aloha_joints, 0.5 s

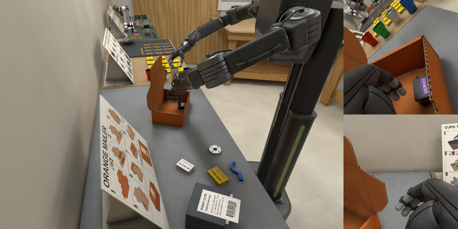R joints 36 70 -61 104 99 -20 22, 496 -228 974, -3 71 -71, 100 4 0, 33, tips 12 17 105, 18 62 105, 3 62 105, -11 63 102, -24 65 92. L joints 71 24 -111 87 65 -24 8, 479 -12 851, 1 0 -100, -38 93 0, 36, tips 13 -16 104, 18 -64 105, 3 -65 105, -11 -65 102, -23 -66 92. Torso joints 822. Base. Camera 428 978 1463, 7 -82 -57, -100 -8 -1
[1.236, 0.423, -1.941, 1.523, 1.138, -0.422, 0.137, 0.44, 0.013, -0.016, 0.104, 0.018, -0.064, 0.105, 0.003, -0.065, 0.105, -0.011, -0.065, 0.102, -0.023, -0.066, 0.092, 0.634, 1.228, -1.066, 1.824, 1.728, -0.350, 0.389, 0.41, 0.012, 0.017, 0.105, 0.018, 0.062, 0.105, 0.003, 0.062, 0.105, -0.011, 0.063, 0.102, -0.024, 0.065, 0.092, 0.822, 0.000, 0.000, 0.000]

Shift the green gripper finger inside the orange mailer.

[1.096, 0.499, -1.751, 1.568, 0.718, -0.617, 0.655, 0.37, 0.013, -0.020, 0.105, 0.017, -0.062, 0.105, 0.003, -0.062, 0.105, -0.011, -0.059, 0.102, -0.023, -0.061, 0.092, 0.634, 1.228, -1.066, 1.824, 1.728, -0.350, 0.389, 0.41, 0.012, 0.016, 0.105, 0.018, 0.062, 0.105, 0.003, 0.062, 0.105, -0.011, 0.063, 0.102, -0.024, 0.065, 0.092, 0.822, 0.000, 0.000, 0.000]
